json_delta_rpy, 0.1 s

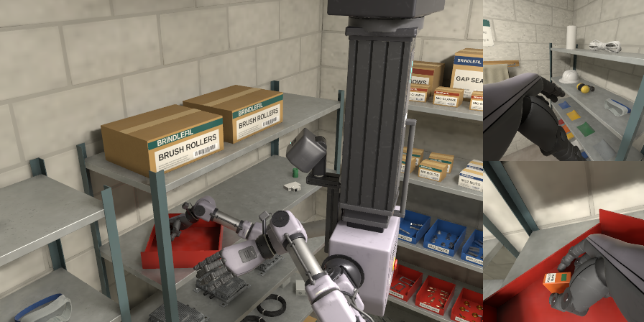R 806 -50 1389, 19 74 -64, 91 -38 -16, 22, tips 15 20 124, 23 72 125, 5 44 71, -11 41 63, -27 38 57. L 327 387 1674, 68 -10 -73, -41 -88 -26, 96, tips 15 12 123, 26 -105 124, 5 -106 125, -16 -106 122, -40 -102 103. Base. Camera -170 1283 2400, 39 -84 -38, -91 -41 -3

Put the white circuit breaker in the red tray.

{"right": {"grip": 0.22}}
